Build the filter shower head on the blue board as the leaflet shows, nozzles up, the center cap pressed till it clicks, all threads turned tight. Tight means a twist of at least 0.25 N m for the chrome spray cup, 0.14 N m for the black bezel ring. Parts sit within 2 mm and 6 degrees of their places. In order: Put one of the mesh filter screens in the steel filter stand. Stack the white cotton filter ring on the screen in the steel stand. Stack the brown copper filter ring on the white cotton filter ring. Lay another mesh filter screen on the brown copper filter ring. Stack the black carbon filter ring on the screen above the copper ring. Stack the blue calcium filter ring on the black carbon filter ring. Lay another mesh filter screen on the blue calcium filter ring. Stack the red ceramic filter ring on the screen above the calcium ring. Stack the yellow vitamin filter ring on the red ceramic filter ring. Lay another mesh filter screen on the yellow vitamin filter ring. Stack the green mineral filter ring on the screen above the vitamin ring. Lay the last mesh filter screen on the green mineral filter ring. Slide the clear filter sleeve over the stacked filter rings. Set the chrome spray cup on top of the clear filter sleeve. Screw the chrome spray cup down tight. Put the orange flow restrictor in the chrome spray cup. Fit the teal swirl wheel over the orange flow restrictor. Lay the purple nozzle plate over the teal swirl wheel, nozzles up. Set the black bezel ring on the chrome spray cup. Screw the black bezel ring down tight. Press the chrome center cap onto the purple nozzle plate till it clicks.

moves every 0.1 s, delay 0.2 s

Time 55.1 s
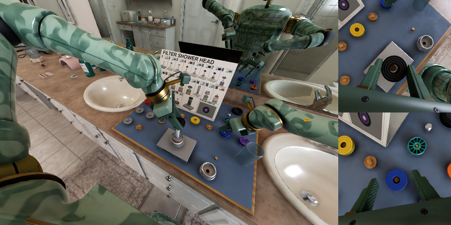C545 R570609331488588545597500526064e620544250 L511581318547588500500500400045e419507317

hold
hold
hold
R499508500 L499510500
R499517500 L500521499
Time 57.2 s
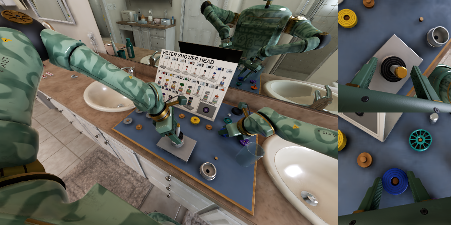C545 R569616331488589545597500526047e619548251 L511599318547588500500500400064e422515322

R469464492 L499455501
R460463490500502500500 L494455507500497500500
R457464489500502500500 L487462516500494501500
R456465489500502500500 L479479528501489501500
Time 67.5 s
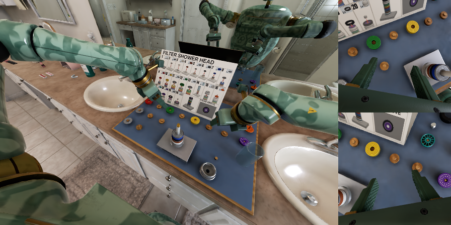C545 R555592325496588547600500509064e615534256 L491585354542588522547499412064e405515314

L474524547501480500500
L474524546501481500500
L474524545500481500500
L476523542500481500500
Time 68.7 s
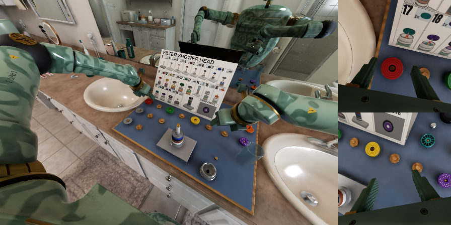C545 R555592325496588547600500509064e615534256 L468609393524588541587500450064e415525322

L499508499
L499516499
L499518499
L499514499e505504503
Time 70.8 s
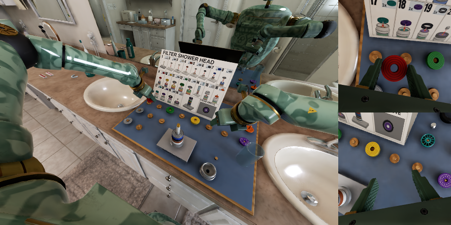C545 R555592325496588547600500509064e615534256 L477601377531588535574501433047e410518318

L526473453499519500500
L527473452499519500500
L526473453500520500500
L526474453500520500500
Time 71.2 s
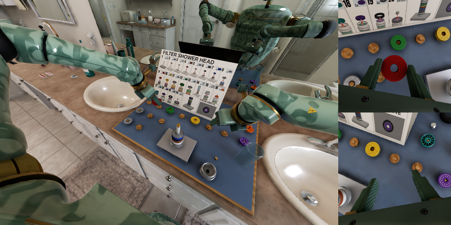C545 R555592325496588547600500509064e615534256 L488590358540588525553500415047e407513314

L525476455499520500500
L524480456499520500500
L524484455499518499500
L525487452500517499500
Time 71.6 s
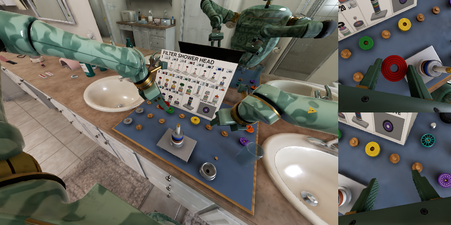C545 R555592325496588547600500509064e615534256 L499580340545589513527500404047e409508313

L523492455500516500500e515496506
L520498462500515500500e513505510
L514504474499510499500e511507509
L508506484499505499500e509502505
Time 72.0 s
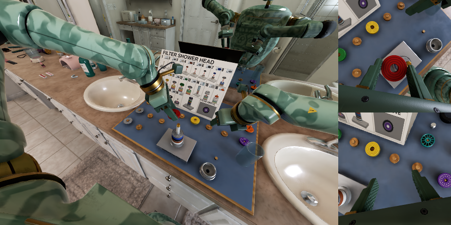C545 R554592325496588547600500509064e615534256 L509577323546589503504501400047e415506316

L504505491e505502503
hold
hold
hold
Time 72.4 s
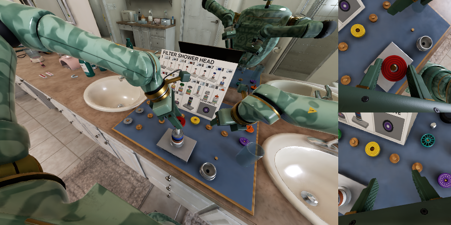C545 R554592324496588547600500509064e615534256 L511579318547588500500500400047e417507317

L499502500
L499505500
L500509499
L500511499
L500507499
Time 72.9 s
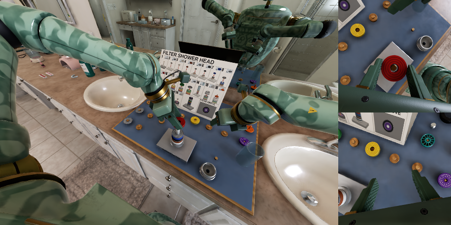C545 R554592325496588547600500509064e615534256 L511580318547588500500500400047e417508318

hold
hold
L500511499
L500522500
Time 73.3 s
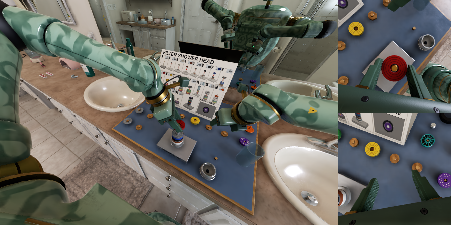C545 R555592325496588547600500509064e615534256 L511583318547588500500500400047e418509318

L500525500
L500520500
L499511499
hold
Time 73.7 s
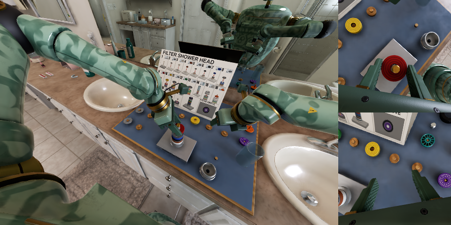C545 R554592324496588547600500509064e615534256 L511591318547588500500500400047e420512321

hold
hold
L500499499500500500517
hold
hold
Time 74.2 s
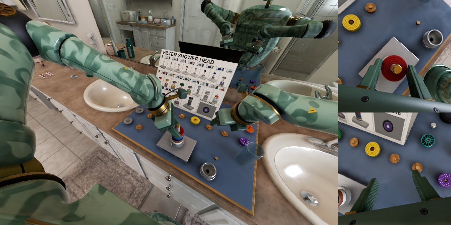C545 R554592325496588547600500509064e615534256 L511593318547588500500500400052e421513321

hold
L500494500
L500484500
R497499504500502500500 L498470501
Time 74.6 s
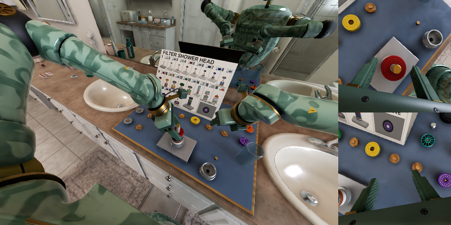C545 R554592324496588547600500509064e615534256 L511593318547588500500500400064e420512321

R491499512500505500500 L495458502e484487487
R484501522500508500500 L485462508500497500500
R478504532500512500500 L469477517500490500500
R474510538500515500500 L458494524500486500500
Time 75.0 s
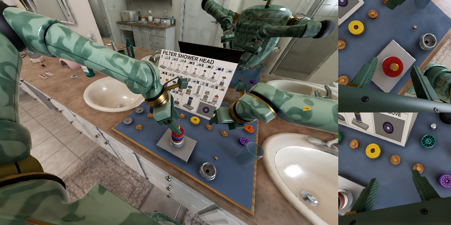C545 R552592328498588547600500504064e610534261 L510579319547588500500500400064e414508316

R473516539500514500500 L454506526500485500500
R476523535501513500500 L454515525500485501500
R481529529501513500500 L455520525500484501500
R487529520501510500500 L456524524500483501500
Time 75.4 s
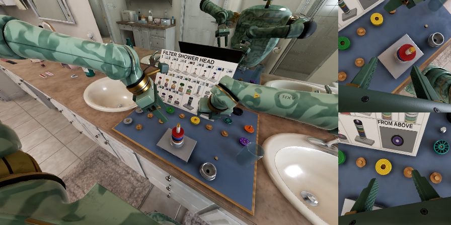C545 R542597343507589546599500485064e591538273 L493578328547588509519500402064e396516307

R492524511 L456526525501483501500
R497515505 L456527524501483501500
L456527524501484501500
L456527524500484501500
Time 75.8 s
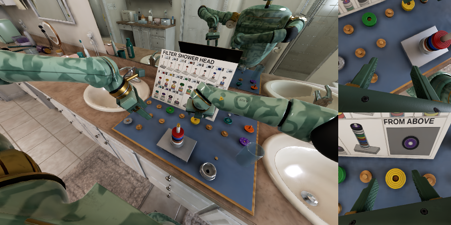C545 R537608351512588545597500474064e582545277 L472589339543588520544500410064e384530297

L456527524500483500500
L458528522500483500500e488528478
L463527520501485501500
R500500499 L471524515501489501500
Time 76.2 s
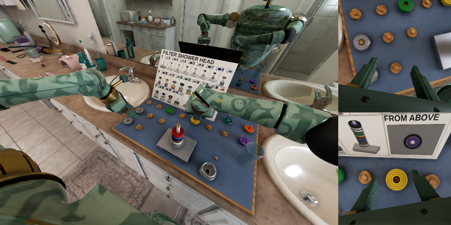C545 R537609351512588545597500474064e582545277 L454600348537588529563499423064e377545287

L482520510
L490513505
L496506501
hold
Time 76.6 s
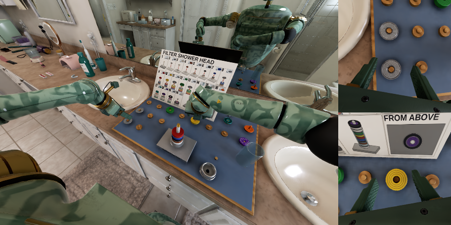C545 R537609351512588546597500474064e582546277 L446609353534588533570499429064e376548284

hold
hold
R500508500
R500516501
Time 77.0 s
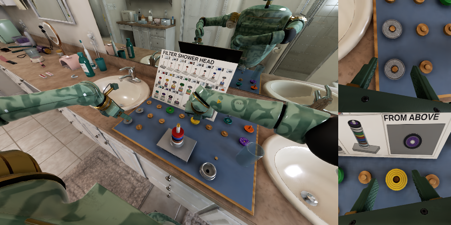C545 R537609351512588545597500474064e582546277 L445609353534588533570500429064e376548284

R500519501
R500515501
R500509500
hold
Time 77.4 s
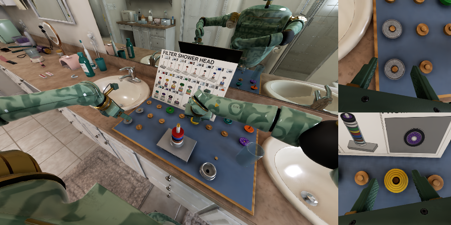C545 R537615351512588545597500474064e581550277 L445609353534588533570500429064e376548284

hold
hold
R500499499500500500477
hold
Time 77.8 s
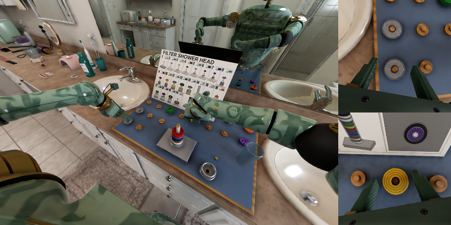C545 R537617351512588546597500474064e580551277 L445609353534588533570500429064e376548284

hold
R500500500
R500498500
R499489499
R497477496
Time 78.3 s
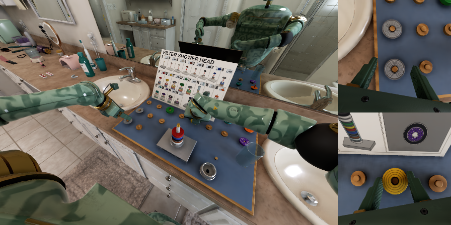C545 R537616351512588545597500474045e580550277 L445609353534588533570500429064e376548284

R492465489500496500500
R486458482500492499500
R482455477499489499500
R479454474499488500500
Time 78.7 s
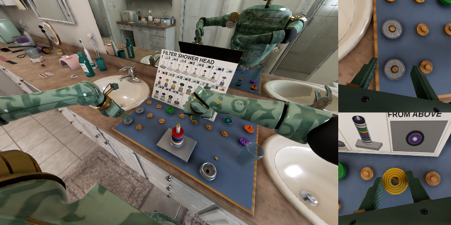C545 R534604347510588546598500479045e584542277 L445609353534588533570500429064e376548284

R478456472499487500500
R477458470500487500500
R475464467500487500500
R472471463499488500500
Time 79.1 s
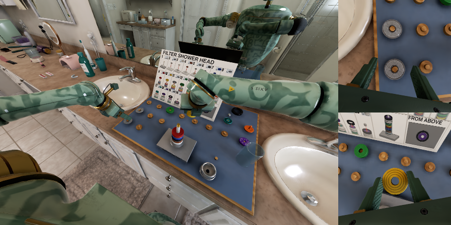C545 R525586336502588547600500497045e587530275 L445609353534588533570500429064e376548284

R472483462499488500500
R473494465500489500500
R480503474500493501500
R488506484499497500500
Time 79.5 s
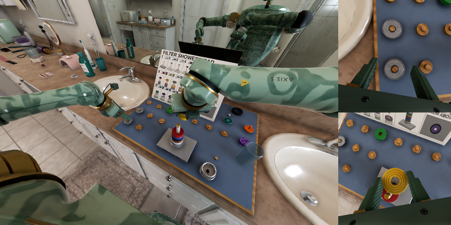C545 R514578321494588547599500514045e586524274 L445609353534588533570500429064e376548284

R495505492499499500500
R498502497
hold
hold
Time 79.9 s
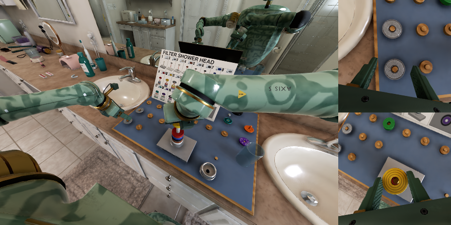C545 R511580317492588546599500517045e585525275 L445609353534588533570500429064e376548284

R501503500
R501507499
R501510499
R500511499
R500507500
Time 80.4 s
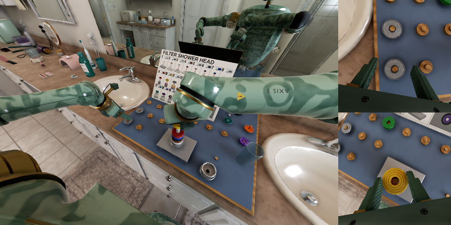C545 R511582317492588546599500517045e585526275 L445609353534588533570500429064e376548284

hold
hold
R500508499 L501509498
R500517500 L502518497
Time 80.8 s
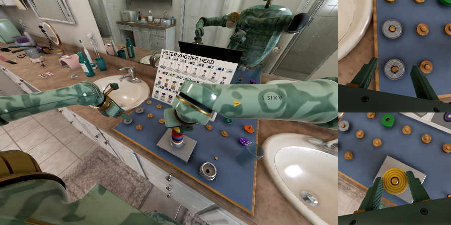C545 R511584317492588546599500517045e585527275 L445609353534588533570500429064e376548284

R500518500 L502521497
R500514500 L501517497
R500508499 L500509497
L500503499
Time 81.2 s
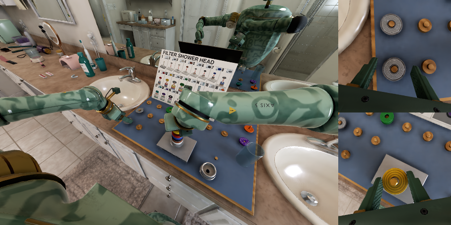C545 R511590317492588546599500517045e585531276 L446616352533588533570500429064e377546286

hold
hold
R500499500500500500535 L500499499500500500477
hold
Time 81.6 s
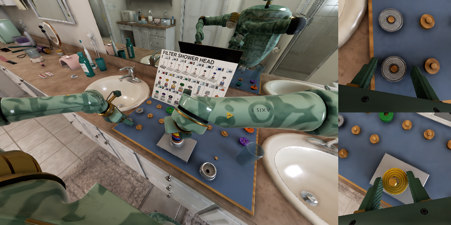C545 R511592317492588546599500517045e585532276 L446618351533588533570500429064e377546286

hold
hold
R500498499 L501498500
R500490499 L502489499
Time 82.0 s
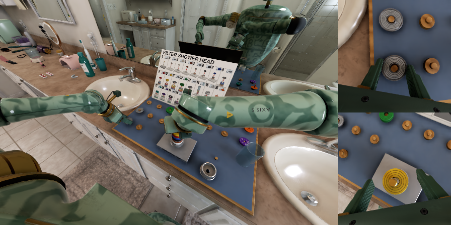C545 R511592317492588546599500517080e585532276 L446618351533588533571500429044e377546286

R501479499 L506478497500501500500
R506467498 L519470490500506500500
R514462496500502500500 L530469483500511500500
R530473493500505500500 L538469479500514500500
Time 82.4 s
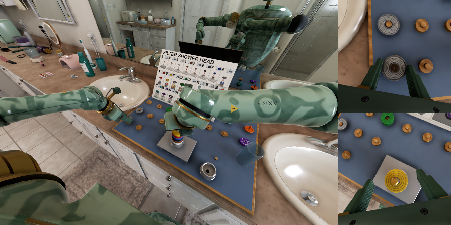C545 R512581316492588546599500517080e586527275 L451609349535588531567500425044e377547286

R544489489500508500500 L542469478500516500500
R552500487500509500500 L544469477499516500500
R552505487500509500500 L543470476499516500500
R551507486500510500500 L542470476500516500500e522465524
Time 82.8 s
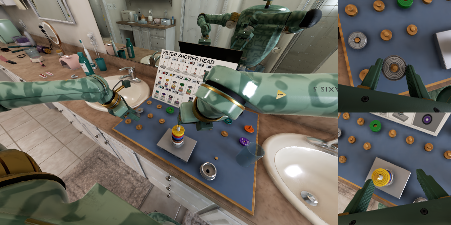C545 R528577313496588547600500507080e599523267 L466597342540588524551500414044e381535295

R551508486500511500500 L543469476500516500500
R552509486499511499500 L544471475499517500500
R552510487499510499500 L544473475499518499500
R552510487500510500500 L545477475500517499500
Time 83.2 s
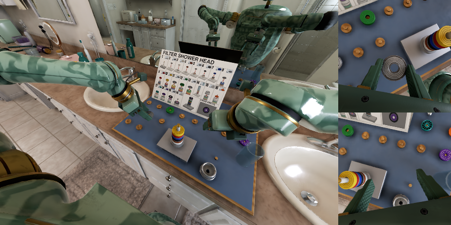C545 R549580308503588547600500493080e614525255 L484585332544589514530500405044e392519305

R550511486500510500500 L546482475500515499500
R547512487500510500500 L544491476499514499500
R542513489500509499500 L538498479499513499500
R529513492 L527504486500509499500
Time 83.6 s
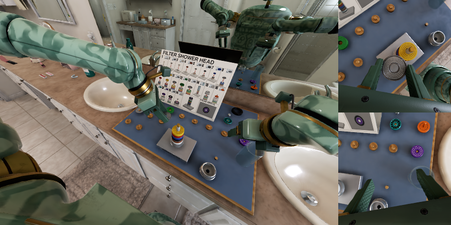C545 R570585303509588546598501478080e626529239 L503578322546589504508500400044e409507313

R516511495500502499500 L517506492500504499500
R506507498 L508504496
hold
hold
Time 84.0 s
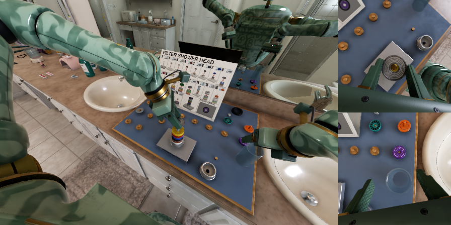C545 R579590300512588545597500474080e630532232 L512579318547588500500500400044e419505317

hold
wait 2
L499503500
L498507501
L498510500
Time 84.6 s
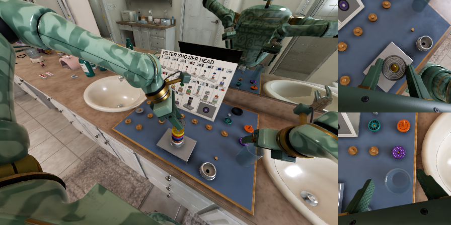C545 R579590300513588545596500474080e630532233 L511580318547588500500500400044e419505317

L499511500
L500507499
hold
hold
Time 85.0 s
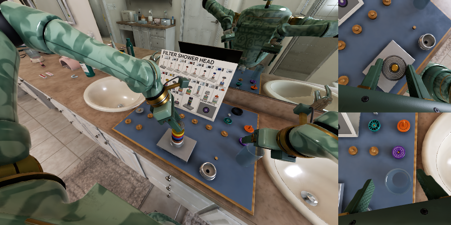C545 R579590300513588545596500474080e630532233 L511584318547588500500500400044e419507318

hold
L500508500e501507504
L500514500
L500511500
hold
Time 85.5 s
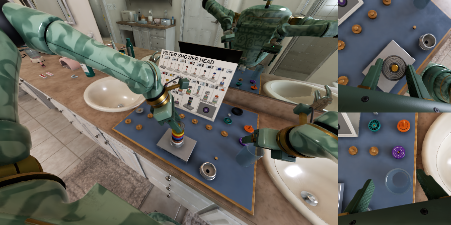C545 R579590300513588545596500474080e630532233 L511586319547588500500500400044e420509319

hold
hold
L500500499500500500520
hold
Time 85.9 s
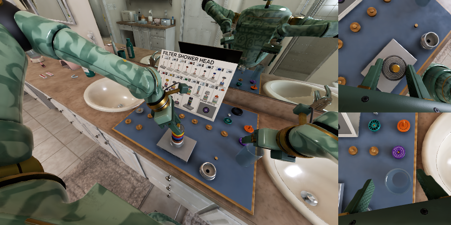C545 R579590300513588545596500474080e630532233 L511588319547588500500500400044e420509319

hold
hold
L499494500
L499483500
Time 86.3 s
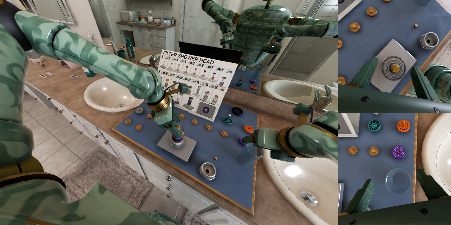C545 R579590300513588545596500474080e630532233 L511588318547588500500500400064e420509319

L499474507500499500500
L498468518500496500500e488497493
L496476532500493500500e487506497
R500500500 L494491545500490500500e492510501
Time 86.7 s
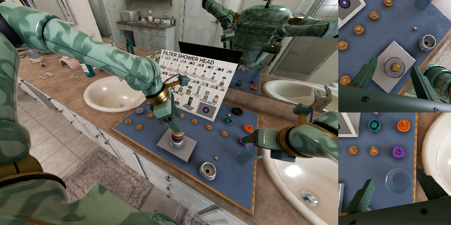C545 R579590300513588545596500474080e630532233 L511579322547588501502500400064e417507317

L493509550500488500500e498513505
L493520550500486500500
L493527547501486500500
L494532545501486500500
